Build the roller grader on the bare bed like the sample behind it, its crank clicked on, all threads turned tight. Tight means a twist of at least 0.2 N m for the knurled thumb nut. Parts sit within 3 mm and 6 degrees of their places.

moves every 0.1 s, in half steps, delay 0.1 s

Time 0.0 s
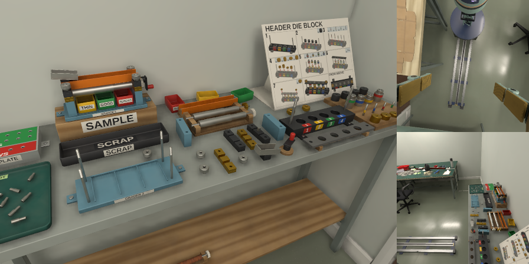C534 R619554108500600500409500459176e655385034

hold
B501500500
B504500500
B508500500
B513500500
B517500500
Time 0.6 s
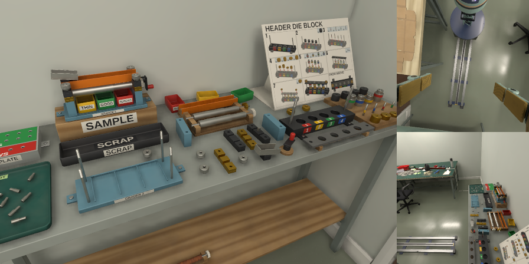C534 R619554109500600500409500459176e655385036

B520500500
B524500500
B528500500
B532500500
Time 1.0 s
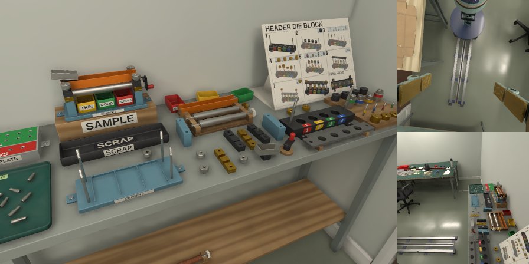C534 R615554117500600500409500459176e651385044

B535500500
B539500500
B543500500
B546500500
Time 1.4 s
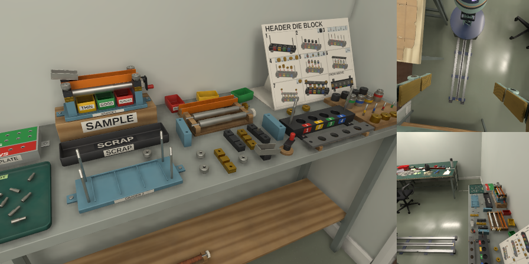C534 R609554131500600500409500459176e645385058

B549500500
B551500500
B554500500
B557500500
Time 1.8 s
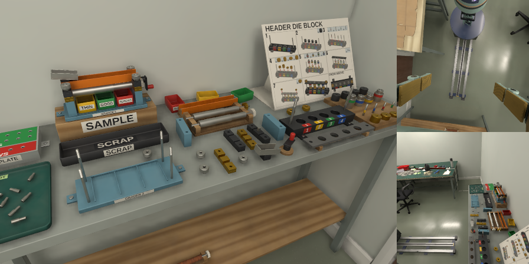C534 R600554151500600500409500459176e636385077

B559500500
B561500500
B563500500
B565500500
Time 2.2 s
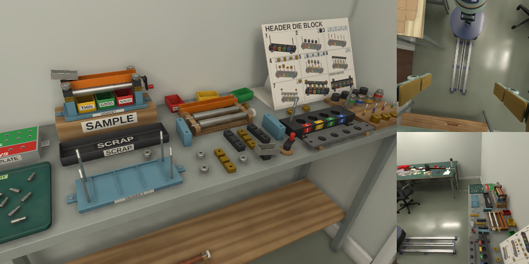C534 R589554174500600500409500459176e626385101

B566500500
B568500500
B569500500
B570500500
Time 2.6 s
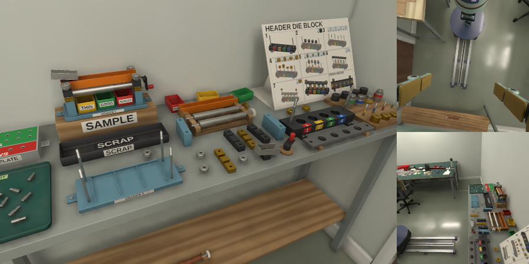C534 R577554201500600500409500459176e613385127

B570500500
B571500500
B571500500
B571500500
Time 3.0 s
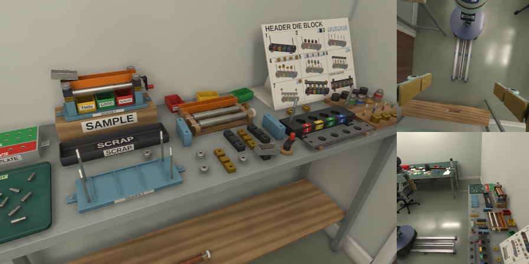C534 R565554229500600500409500459176e601385155

B571500500
B570500500
B569500501
B568500501
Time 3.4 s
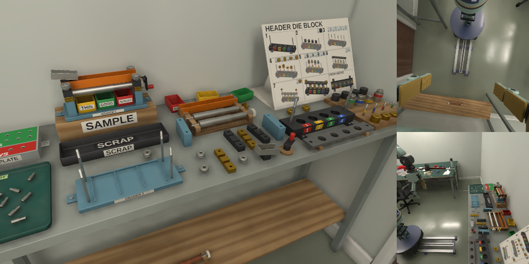C534 R552554257500600500409500459176e588385184

B567500500
B565500499
B563500500
B561500500
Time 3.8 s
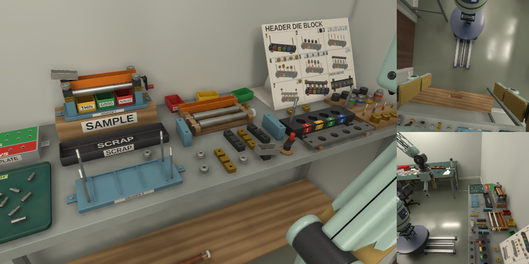C534 R539554284500600500409500459176e576385211

B560500500
B558500500
B555500500
B551500500
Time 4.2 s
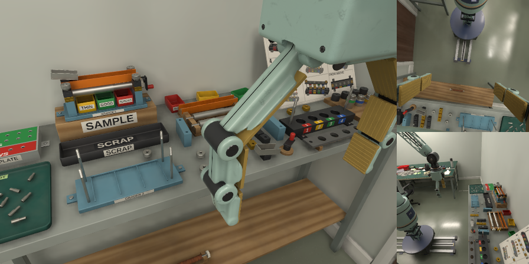C534 R528554308500600500409500459176e565385235

B548500500
B546500500
B543500500
B540500500
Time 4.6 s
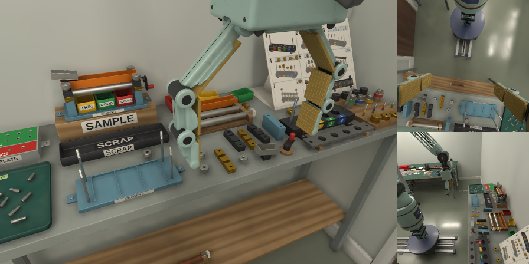C534 R519554328500600500409500459176e556385255

B536500500
B532500500
B528500500
B525500500
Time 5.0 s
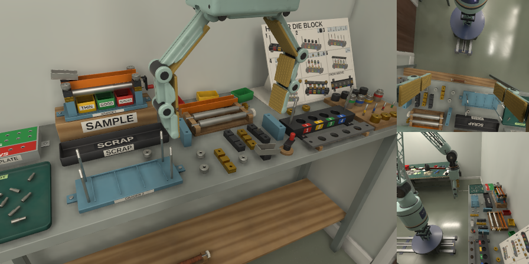C534 R513554343500600500409500459176e549385269

B521500500
B517500500
B513500500
B509500500
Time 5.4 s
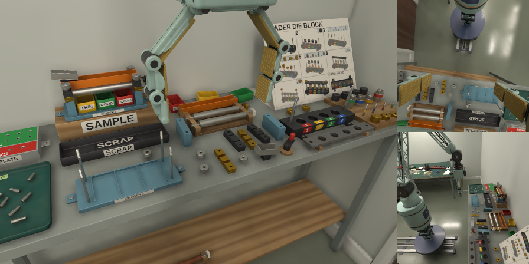C534 R509554352500600500409500459176e545385278

B505500500
hold
hold
R493510525500500500460
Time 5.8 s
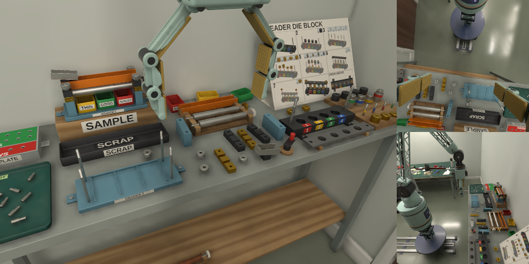C534 R508554354500600500409500459176e544385280

R485520554502500501460
R479532585502500501460
R476536598504500501460
R473540606504500501460
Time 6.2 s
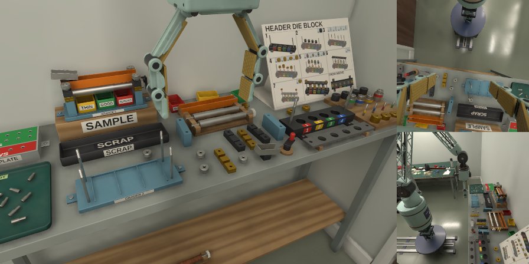C534 R505558364500600500409500459149e541389290

R473540606504500501460
R473540609506500502460
R472542607508500503460
R473540606508500503460
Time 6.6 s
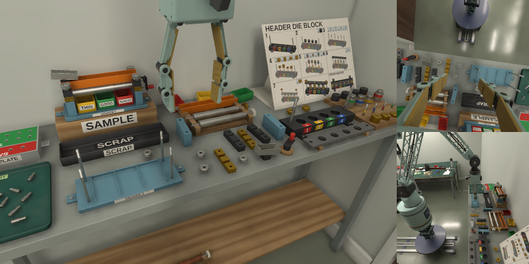C534 R499567388499600500409500458091e534401309

R473538606509500502460
R473540609509500502460
R473542609510500503465
R474542607
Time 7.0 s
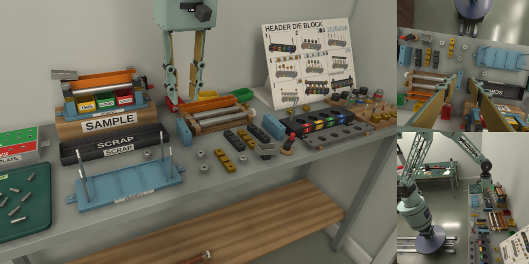C534 R492575411499600502409500458033e528414326

R473540606508500503500
R472540607509500505500
R473540606
R475536600509500502500
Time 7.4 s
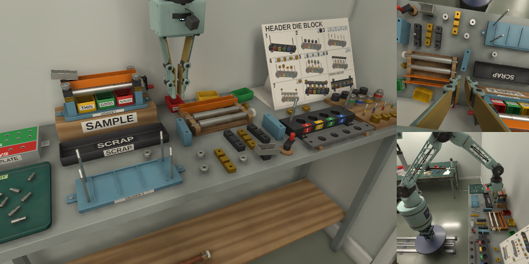C534 R486584434497600504409499458013e524431341

R477534591509500502500
R480528574
R486522560508500503500
R489516543
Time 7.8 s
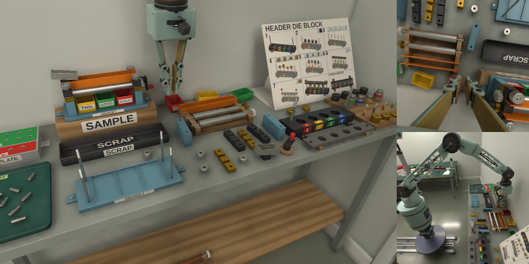C534 R481591453497600506409500458013e521447353

R493508528508500503500
R497504513
hold
R500500500503500500500
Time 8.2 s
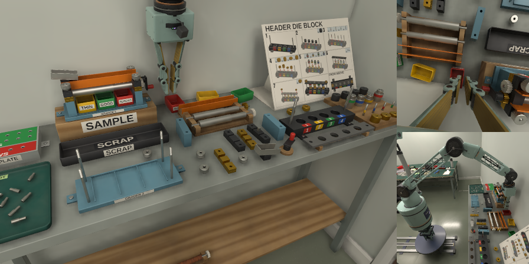C534 R479593460495600508409499458013e520452356

hold
R500500500
R503502502
R516512512502500501500
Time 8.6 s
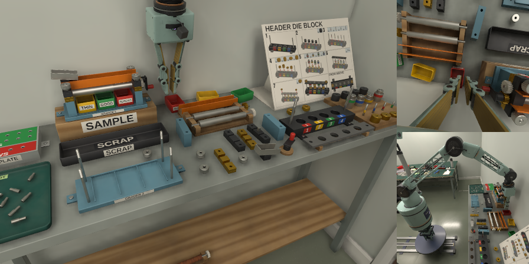C534 R479593460496599510409500458013e520452356

R530526523
R538534530503500502500
R535536530506498502500
R527536521
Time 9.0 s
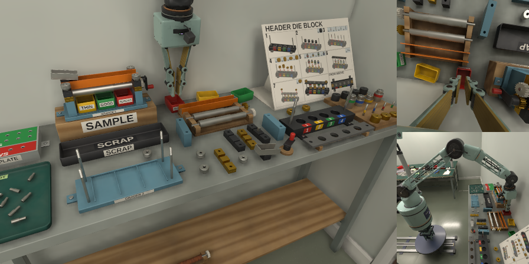C534 R484598464495599511409500458013e523455359

R514540511
R502534504
R499524502
R500512500
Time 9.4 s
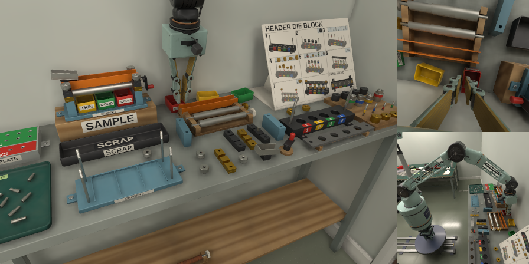C534 R488606468494599512410500457013e525460362

hold
hold
R498500499
hold
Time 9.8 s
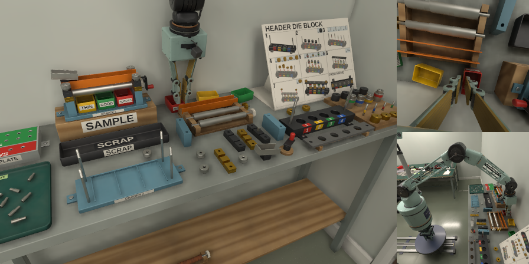C534 R488608468494599513409500458013e525460363

R500500500
R502500501500500500487
hold
hold
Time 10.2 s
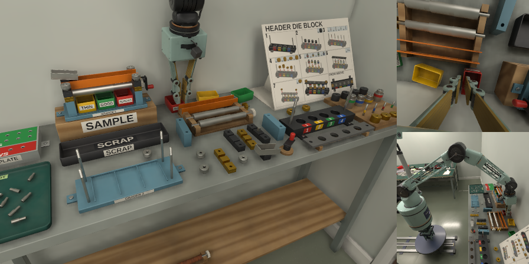C534 R488608468494599513409500458011e525460363

hold
hold
hold
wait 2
R500468500
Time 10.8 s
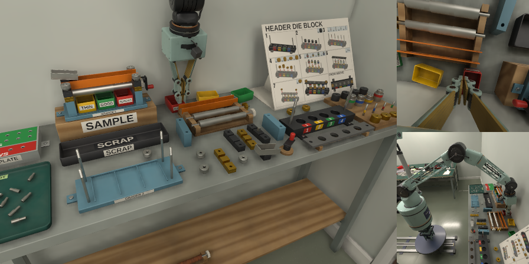C534 R488608468494599513409500458001e525460363

R500432497
R500398484
R496394469
R493408438
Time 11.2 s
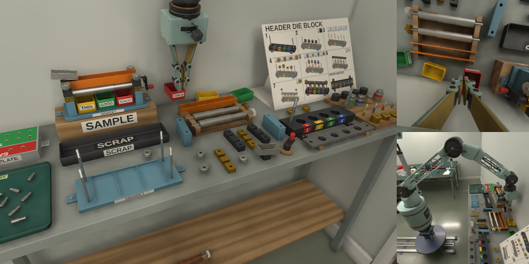C534 R488592466494599514409500458001e526452358

R490432409
R489460387
R490478377496502499500
R489488375
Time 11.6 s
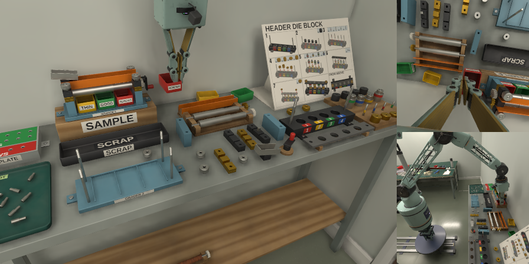C534 R486579445494599515409501458001e526432343

R489488375
R488486373
R488488373
R489488375
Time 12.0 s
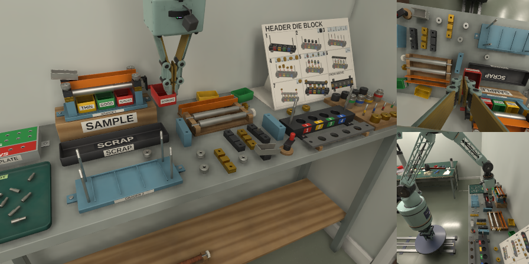C534 R484576417494599516409501458001e526416326

R489488375
R490494377
R489506385
R490528406
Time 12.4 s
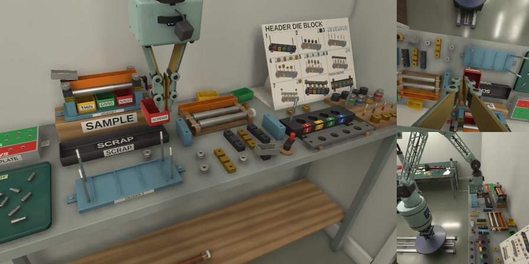C534 R482574390494599515409501458001e525404310

R494550429
R497564459494502501500
R499564479
R499560492497500500500
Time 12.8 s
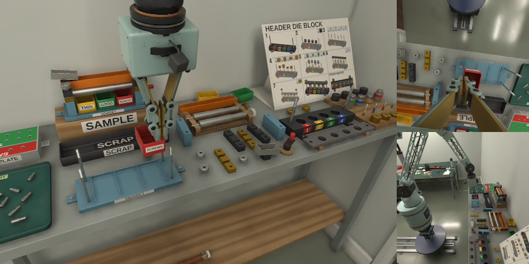C534 R481585377494599514409500459001e521404307

R500554497
R500544500
R500530500
R501514498
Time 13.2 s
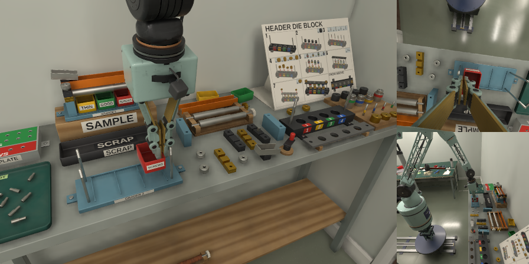C534 R481596377494599512409500459001e517410314

hold
R500498500
hold
hold
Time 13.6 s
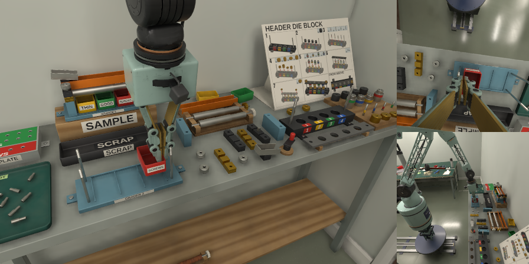C534 R481597377494599513409500459001e516411315

hold
R500514500
R498528499
R497532500
R500524500
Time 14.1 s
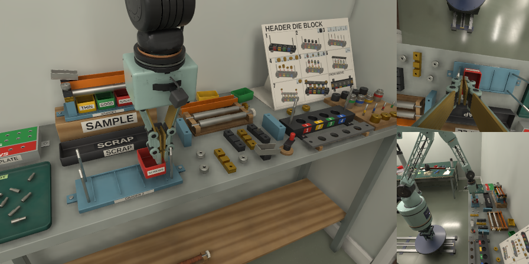C534 R481600377494599513409500459001e515413317

R500518500
R500514500
R500508500
hold
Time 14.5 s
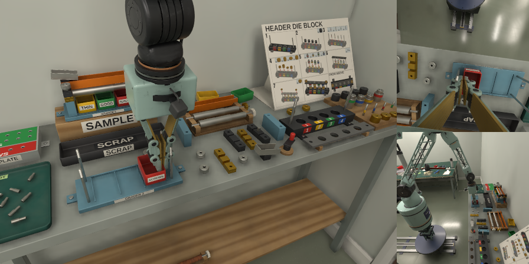C534 R480605377494599513409500459001e513416320

hold
hold
R500500500500500500510
R500500500500500500509
hold
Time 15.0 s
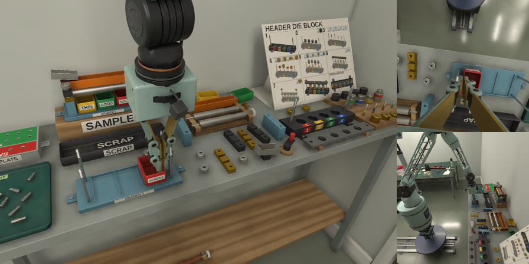C534 R480605377494599513409500459009e513416320

hold
hold
hold
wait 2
R500472500
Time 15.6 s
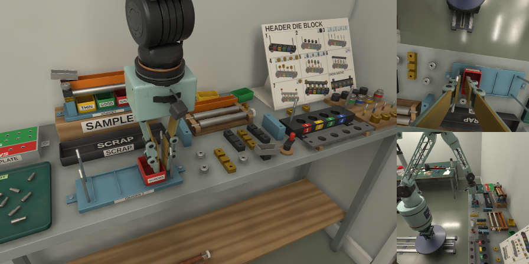C534 R480605377494599513409500459015e513416320

R500438500
R503408502
R506398512
R518410529
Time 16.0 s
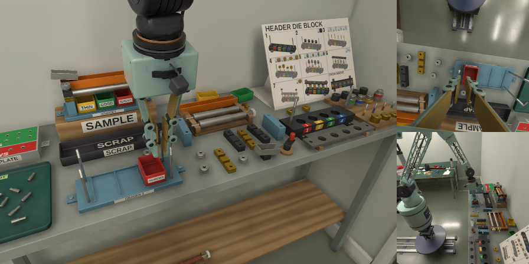C534 R481590377494599513409500459015e518409313

R529432551497498498500
R543468577
R553496595497496498500
R561514604497496498500
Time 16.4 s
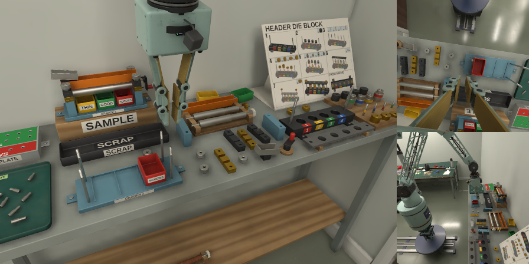C534 R488578390495599511409500458015e526404310

R561518604497496498500
R559518603498496496500
R561520604500496497500
R559522603500496497500
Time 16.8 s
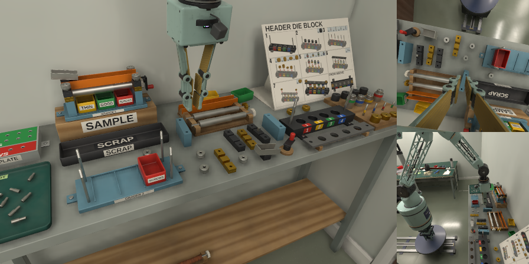C534 R500581413496600507411499454015e532413326

R561520604500496497500
R558522604502496497500
R561522604502496497500
R561520604502496497500
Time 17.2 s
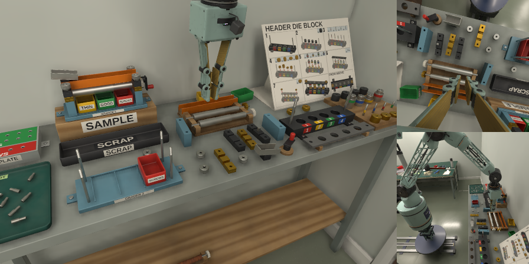C534 R513585435497600504413499451015e539425341

R558522604501496496500
R559522603
R559522603501496498500
R556520597501496498500
